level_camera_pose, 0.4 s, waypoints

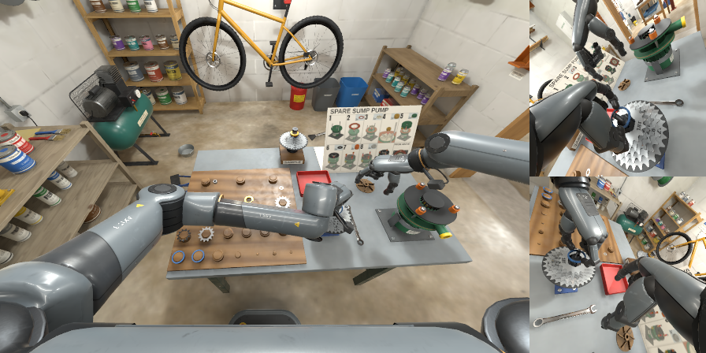R 357 498 377, 1 100 0, -80 1 61, 50, tips 16 1 124, 28 91 125, 6 44 75, -13 40 66. L 233 551 324, 10 99 10, -72 14 -68, 20, tips 17 -21 108, 26 -70 109, 6 -44 67, -13 -42 60. Base. Head 0 50. Camera 706, 0 77 64, 100 0 0
R589624344501600500420501561050t500500500i500500500m500500500r500500500 L558638331510599510428514432020t500500500i500500500m500500500r500500500 B500500500 E500500

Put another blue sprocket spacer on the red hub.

Rt500501500 L557640331508600504428509431005t501497499i500504499
